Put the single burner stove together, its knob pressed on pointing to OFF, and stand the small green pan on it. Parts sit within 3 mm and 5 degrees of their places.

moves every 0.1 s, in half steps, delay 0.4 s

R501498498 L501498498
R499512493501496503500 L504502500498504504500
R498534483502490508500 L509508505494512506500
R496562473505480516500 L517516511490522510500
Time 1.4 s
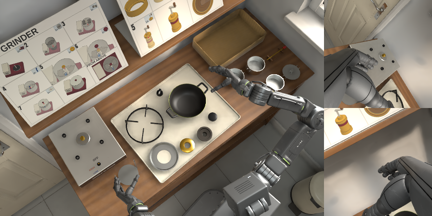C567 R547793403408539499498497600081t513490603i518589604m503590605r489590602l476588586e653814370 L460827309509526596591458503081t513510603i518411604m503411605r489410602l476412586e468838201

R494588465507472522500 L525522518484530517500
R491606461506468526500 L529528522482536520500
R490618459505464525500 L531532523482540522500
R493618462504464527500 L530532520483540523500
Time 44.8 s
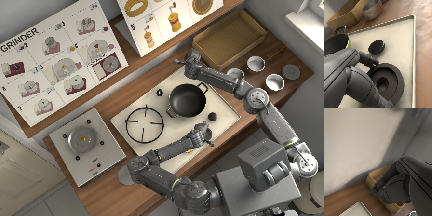C567 R525840458473592530542483589000t508545599i516534602m505537556r492534550l483534545e593805383 L551901380520598495477500403081t513511603i520411604m505411605r492466555l482468550e472847321

Lt500498500i500499500
Lt500498500i500501500m501500500
Lt500488502i500507501m500505500
Lt500476502i499512502m500510500r500500498l500499498
Lt501468501i499515502m499515500l501500498
Lt501470500r500500498l501500498
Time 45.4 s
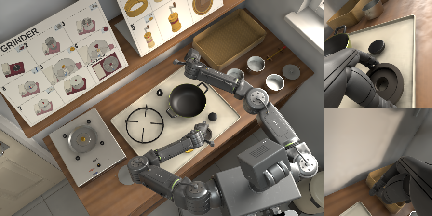C567 R525840458473592530542483589000t508545599i516534602m505537556r492534550l483534545e593805383 L551901380520598495477500403077t513506604i520416605m505416605r492466555l482468550e472847321

L503496499i499516501m500516499r500500498l501500498
L503494499r500500498
L503482499r500500498l500500498
L503464499501498498500
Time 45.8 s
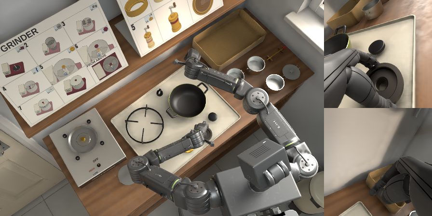C567 R525840458473592530542483589000t508545599i516534602m505537556r492534550l483534545e593805383 L551901380520598495477500403073t513503605i520417605m505416605r492466553l482467548e472847321

L492440498501492498500r500500498l500500498
L477416496500482500500
L449414493500476500500
L413434490500472500500r500499498l500499499
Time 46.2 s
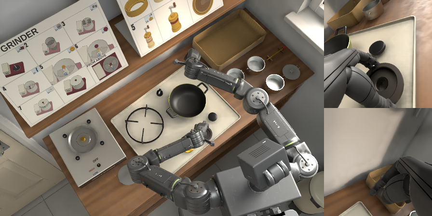C567 R525841458473592530542483589000t508545599i516534602m505537556r492534550l483534545e593805383 L551900380520598495477500403073t513503605i520418605m505417605r492466551l483467546e472847322

L383460489500472500500e442444426
L367474489499472502500e443442412
L363480488499472502500e449438409
L363482488499474502500r499499499l500499499
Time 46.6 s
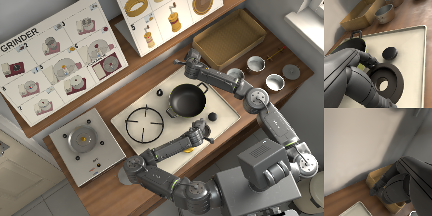C567 R525840458473592530542483589000t508545599i516534602m505537556r492534550l483534545e593805383 L545887380521598498487500401073t513503605i520418605m505417605r492466549l482467544e468843320

L363482488500474500500
L363482488500472500500
L362482485500472500500
L364482486499472502500
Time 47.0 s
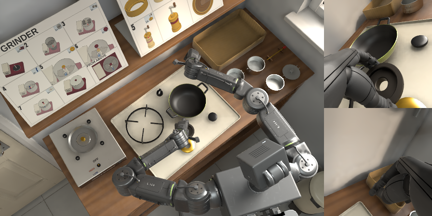C567 R525840458473592530542483589000t508545599i516534602m505537556r492534550l483534545e593805383 L523883378521598501504500400073t513503605i520418605m505417605r492465548l482466543e459833306

L363482488501472503500
L363482488501472503500
L363480488502472501500
L364480486500472500500
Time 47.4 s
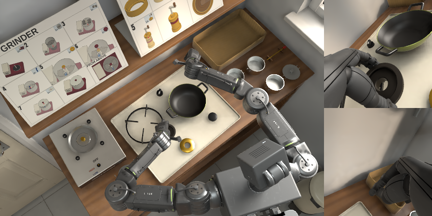C567 R525840458473592530542483589000t508545599i516534602m505537556r492534550l483534545e593805383 L499881376522598504519500402073t513503605i520418605m505417605r491464547l482465543e454824291

L364480486500472500500
L363480488499472502500
L363482488499472502500
L363482488499472502500
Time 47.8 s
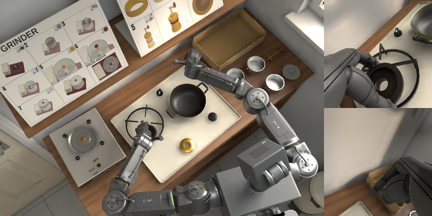C567 R525840458473592530542483589000t508545599i516534602m505537556r492534550l483534545e593805383 L476878375520598507535500406073t513503605i520418605m505417605r491464547l482465543e453817280

L364480486501472503500
L364480486501472503500
L364480486501472503500
L364480489502472501500
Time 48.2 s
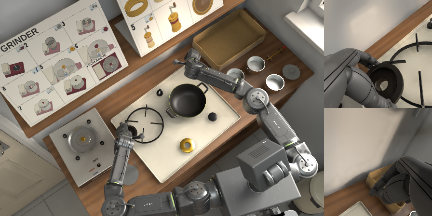C567 R525840458473592530542483589000t508545599i516534602m505537556r492534550l483534545e593805383 L452875373519598510550499413073t513503605i520418605m505417605r491464547l482465543e453813275

L364482489500472500500
L365480487499472502500
L372488489499472502500e497518552
L382500488501472503500e499520557
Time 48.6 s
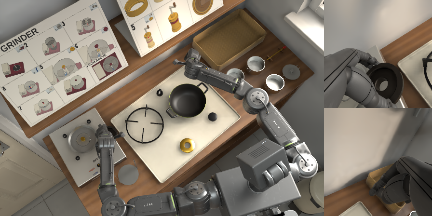C567 R525840458473592530542483589000t508545599i516534602m505537556r492534550l483534545e593805383 L428873371517598513563499422073t513503605i520418605m505417605r491464547l482465543e453813275

L410518491501476503500e500522556
L447536494501482503500e501522542
L480538498499488502500
hold
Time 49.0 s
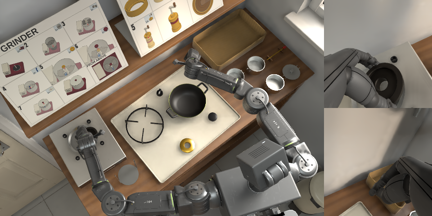C567 R525840458473592530542483589000t508545599i516534602m505537556r492534550l483534545e593805383 L405870369515598515575499433073t513503605i520418605m505417605r491464547l482465543e453815281

hold
L505500499
hold
hold
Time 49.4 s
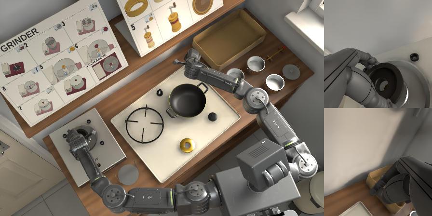C567 R525841458473592530542483589000t508545599i516534602m505537556r492534550l483534545e593805383 L395876368513598517581499441073t513503605i520418605m505417605r491464547l482465543e453818287

hold
L505500499
L507504500
L507508500
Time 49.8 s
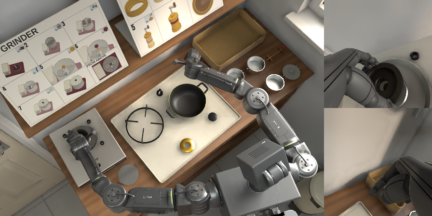C567 R525840458473592530542483589000t508545599i516534602m505537556r492534550l483534545e593805383 L395877368513598517581499442073t513503605i520418605m505417605r491464547l482465543e453819288

L506508501t502471500m500516500
L504508500
L505508499
L504510498
L504510498
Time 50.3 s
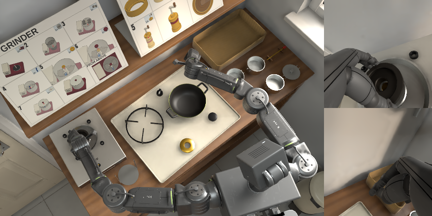C567 R525840458473592530542483589000t508545599i516534602m505537556r492534550l483534545e593805383 L396878369513598517581499442073t513503605i520418605m505417605r491464547l482465543e453819288

L504508498
L504506498
L504504498
hold
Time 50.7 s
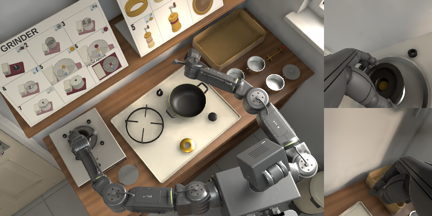C567 R525840458473592530542483589000t508545599i516534602m505537556r492534550l483534545e593805383 L396880369513598517581499442073t513503605i520418605m505417606r491464547l482465543e453820288

hold
hold
Lt501478501i498512502m500512500
L503496499t500493501i499504501m500504500
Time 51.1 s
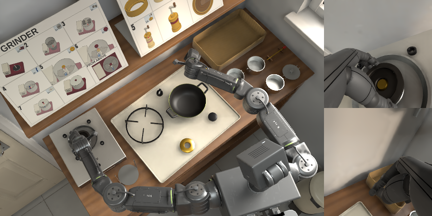C567 R525840458473592530542483589000t508545599i516534602m505537556r492534550l483534545e593805383 L396882369513598517581499442073t513503605i520418605m505417606r491464547l482465543e453820289

Lt500501500i500499500m500499500
L504490498t500501500m500499500
L503470495t500501500i500498500m500498500
L507448492t500501500i500498500m500497500
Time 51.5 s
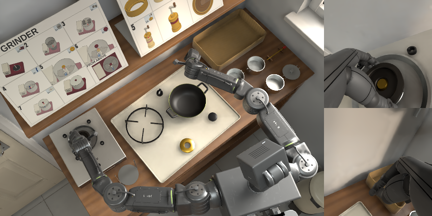C567 R525840458473592530542483589000t508545599i516534602m505537556r492534550l483534545e593805383 L396882369513598517581499442074t514503605i520417605m505417606r491464547l482465543e453821289

L527436490499506502500t500504499i500495499m500496500r500501501l500500501
L554440491500514500500m500496500r500502503l501502502
L588460492500522500500t499503499r500501505l500501503
L617482495500528500500
L635498496500532500500r500500502l500501505
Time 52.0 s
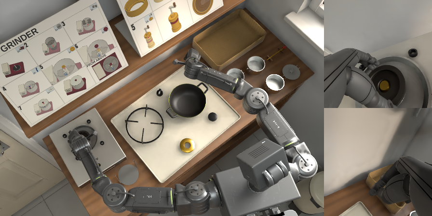C567 R525841458473592530542483589000t508545599i516534602m505537556r492534550l483534545e593805383 L396879369513598517581499442079t513506604i520415605m505414605r491464547l482465543e453819287

L641506498500534500500r500500502
L644510497500536500500
L644510497501536498500r500500502
L644510497499536497500r500500502
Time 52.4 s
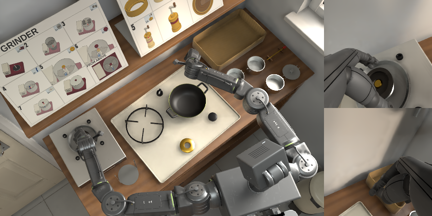C567 R525840458473592530542483589000t508545599i516534602m505537556r492534550l483534545e593805383 L408871367513598515575500434081t513510603i520411604m505411606r491466551l482466545e453814279

L644510497499534497500
L644510497498534499500
L643510499500534500500
L643510499500536500500
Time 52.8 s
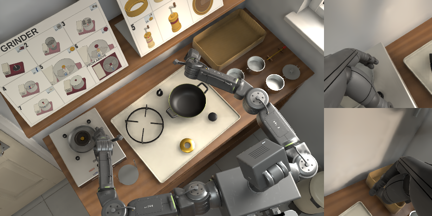C567 R525840458473592530542483589000t508545599i516534602m505537556r492534550l483534545e593805383 L431873367515598512561501420081t513510603i520411604m505411606r491466554l482468549e454811271

L644510497501536498500
L644508497499536497500
L644510497498534499500
L643510499498534499500
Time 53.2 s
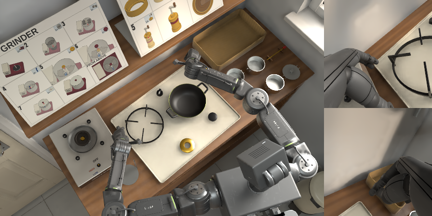C567 R525840458473592530542483589000t508545599i516534602m505537556r492534550l483534545e593805383 L454874367517598509544500410081t513510603i520411604m505411606r491466555l482468550e454810270

L643510499500534500500
L643508499500534500500e494536557
L641508498500534500500e499538569
L641510498500534500500
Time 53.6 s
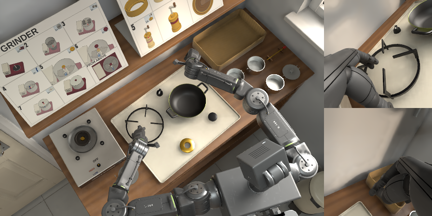C567 R525840458473592530542483589000t508545599i516534602m505537556r492534550l483534545e593805383 L477876367518598505525500403081t512510603i520411604m505411606r491466555l482468550e454812273

L637514497500534500500
L619534496500534500500
L594552495500532500500
L559558495500526500500
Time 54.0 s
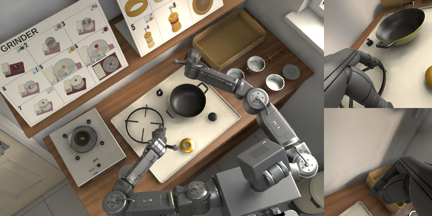C567 R525840458473592530542483589000t508545599i516534602m505537556r492534550l483534545e593805383 L501878367518598501506500400081t512510603i520411604m505411606r491466555l482468550e453818282

L533550496500520500500
L515532498
hold
hold
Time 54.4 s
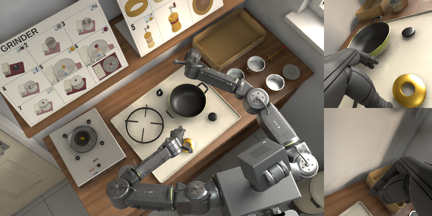C567 R525841458473592530542483589000t508545599i516534602m505537556r492534550l483534545e593805383 L521883366518598497486500401081t512510603i520411604m505411606r491466555l482468550e455828294

hold
hold
hold
hold
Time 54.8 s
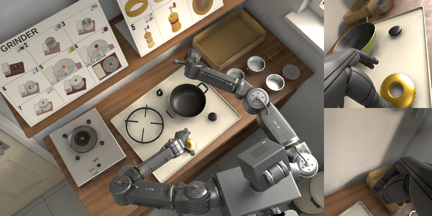C567 R525840458473592530542483589000t508545599i516534602m505537556r492534550l483534545e593805383 L525890366518598495477499403081t512510603i520411604m505411606r491466555l482468550e456832297

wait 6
L505522496501500498500
L510544494
L513558494
L512558495
L511550497
L509542496
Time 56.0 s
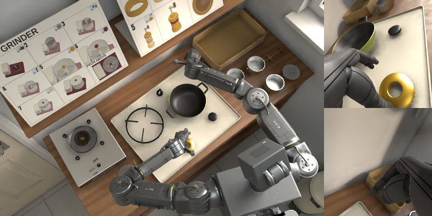C567 R525840458473592530542483589000t508545599i516534602m505537556r492534550l483534545e593805383 L525892366518598496478500403081t512510603i520411604m505411606r491466555l482468550e456832297

L507526497
hold
hold
L504500498
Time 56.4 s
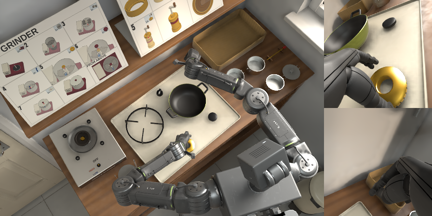C567 R525840458473592530542483589000t508545599i516534602m505537556r492534550l483534545e593805383 L527901366519598496477500403081t512510603i520411604m505411606r491466555l482468550e458837298

hold
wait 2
Lm501500500
hold
hold
